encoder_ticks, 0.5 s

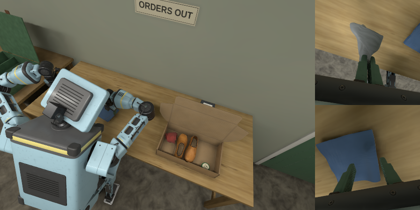R joints 131 26 -98 108 95 -78 97, 467 -55 55, 3 9 -100, -26 -96 -9, 53. L joints 156 57 -94 117 117 -103 63, 415 262 236, 0 0 -100, 0 -100 0, 4. Torso joints 320. Base. Camera -132 -517 1071, 60 10 -79, 24 -97 6
3543,2344,930,3282,3131,1159,3152,53,3818,2691,979,3374,3382,881,2761,4,320,0,0,2048

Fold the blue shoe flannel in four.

3523,2342,910,3283,3104,1176,3156,53,3817,2691,978,3375,3381,882,2761,4,320,0,0,2048
